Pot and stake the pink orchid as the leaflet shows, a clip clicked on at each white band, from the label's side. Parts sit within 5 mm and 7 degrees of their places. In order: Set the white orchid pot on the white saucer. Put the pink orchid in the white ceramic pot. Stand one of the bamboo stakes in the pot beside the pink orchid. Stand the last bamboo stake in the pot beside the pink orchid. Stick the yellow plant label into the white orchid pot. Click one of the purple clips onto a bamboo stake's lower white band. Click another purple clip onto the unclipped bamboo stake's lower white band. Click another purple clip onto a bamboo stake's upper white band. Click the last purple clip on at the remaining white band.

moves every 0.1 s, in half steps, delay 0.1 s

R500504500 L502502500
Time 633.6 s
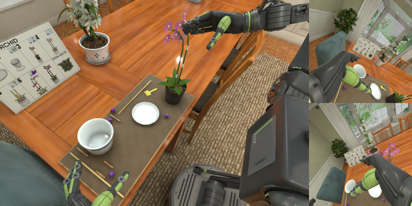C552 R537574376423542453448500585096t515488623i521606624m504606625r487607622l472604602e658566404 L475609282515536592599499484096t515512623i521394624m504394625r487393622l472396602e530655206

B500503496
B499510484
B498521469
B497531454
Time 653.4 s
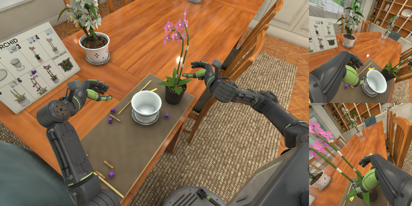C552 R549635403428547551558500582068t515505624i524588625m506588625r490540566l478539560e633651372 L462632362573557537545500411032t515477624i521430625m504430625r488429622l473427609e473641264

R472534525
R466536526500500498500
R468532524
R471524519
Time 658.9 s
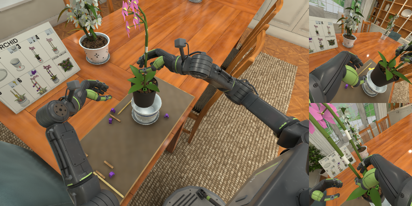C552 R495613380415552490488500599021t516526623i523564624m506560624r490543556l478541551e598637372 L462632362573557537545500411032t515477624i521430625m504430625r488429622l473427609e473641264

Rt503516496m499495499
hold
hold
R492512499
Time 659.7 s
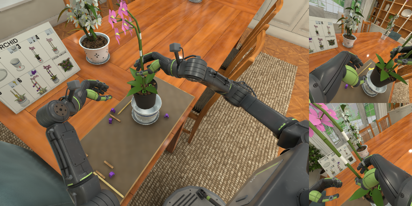C552 R491619380415552490488500599020t515527623i523564624m506560624r490543556l478541551e597640371 L462632362573557537545500411032t515477624i521430625m504430625r488429622l473427609e473641264

R504554499e510520496
R504556499e512518498
R502554500e510518496
R502548500e507516495
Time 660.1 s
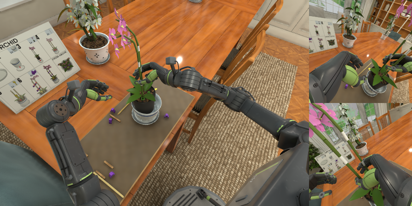C552 R490631380415552490488500599020t515527623i523564624m506559624r490543556l478541551e600647370 L462631362573557537545500411032t515477624i521430625m504430625r488429622l473427609e473641264

R504534499e504508497
R504518499
hold
hold
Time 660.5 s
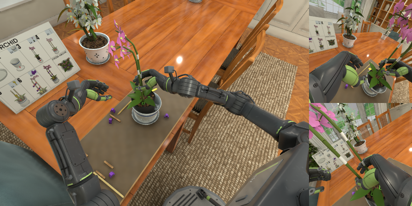C552 R491639380415552490488500599020t515527623i523564624m506559624r490543556l478541551e602651368 L462632362573557537545500411032t515477624i521430625m504430625r488429622l473427609e473641264

hold
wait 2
R504500497
R504502497
R506506499
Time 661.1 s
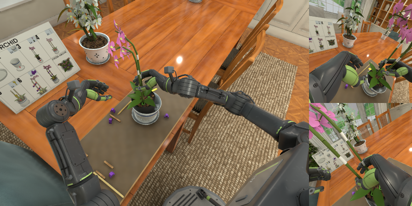C552 R490639380415552490488500599020t515527623i523564624m506559624r490543556l478541551e602651368 L462632362573557537545500411032t515477624i521430625m504430625r488429622l473427609e473641264

R504508499
R504510499
R504510499
R504510499
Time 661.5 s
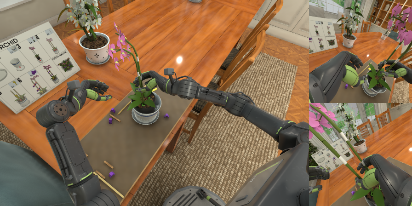C552 R491642380416552490488500599020t515527623i523564624m506559624r490543556l478541551e603653368 L462632362573557537545500411032t515477624i521430625m504430625r488429622l473427609e473641264

R502508500
R502506500
R502504498
R504504497
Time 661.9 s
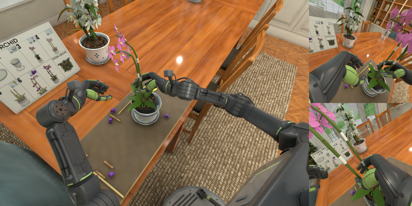C552 R491643380415552490488500599019t515527623i523564624m506559624r490543556l478541551e603653367 L462631362573557537545500411032t515477624i521430625m504430625r488429622l473427609e473641264

R504498499
hold
Rm500497499
hold
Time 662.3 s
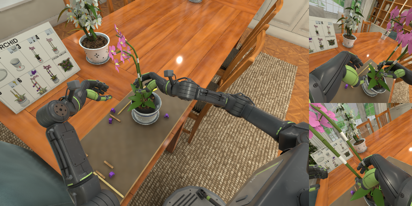C552 R491643380416553490488500599019t515527623i523564624m506559624r490543556l478541551e603653367 L462632362573557537545500411032t515477624i521430625m504430625r488429622l473427609e473641264

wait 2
R508500501501500504500
R516502501499500506500
R525504504498502511500
R527504505496502513500
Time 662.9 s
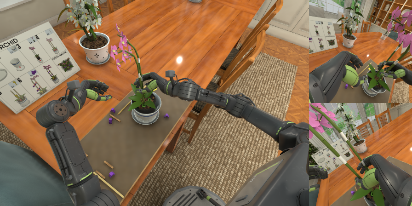C552 R492643380414550489488500599019t515527623i523564624m506559624r490543556l478541551e605655367 L462632362573557537545500411032t515477624i521430625m504430625r488429622l473427609e473641264

R525504504498500513500
R521506502500500510500
R514504502
hold
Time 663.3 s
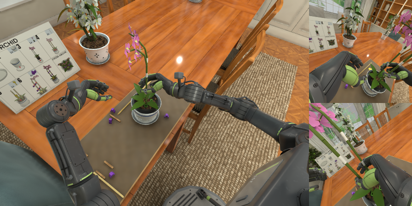C552 R497644381410542489488500599019t516527623i523564624m506559624r490543556l478541551e611659366 L462632362573557537545500411032t515477624i521430625m504430625r488429622l473427609e473641264

hold
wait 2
R502502498
R502502498498500500500t501511498i499495499m500498500
Rt500504500i500498500m500499500
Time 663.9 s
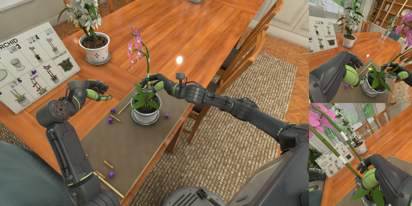C552 R497644381410542490488500599019t516527623i523564624m506559624r490543556l478541551e612659366 L462631362573557537545500411032t515477624i521430625m504430625r488429622l473427609e473641264

R500504500t500499500i500501500m500501500
Rt501497500i500503500m500503500
Rt501496500i500505500m500505500
Rt500482501i500519501m500523501r500500503l500499504
